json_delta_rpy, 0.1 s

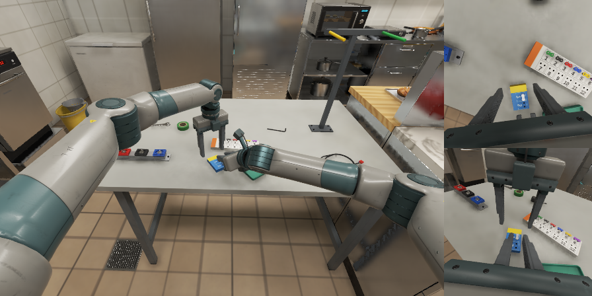R 746 117 65, 61 53 -59, 66 -75 0, 24. L 793 173 54, 0 0 -100, 66 -75 0, 80. Camera 138 15 611, 76 13 -63, 17 -98 0

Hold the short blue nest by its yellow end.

{"right": {"position": {"x": 1.3, "y": 0.8, "z": -1.7}}, "left": {"position": {"x": -0.5, "y": -0.1, "z": -9.2}}}
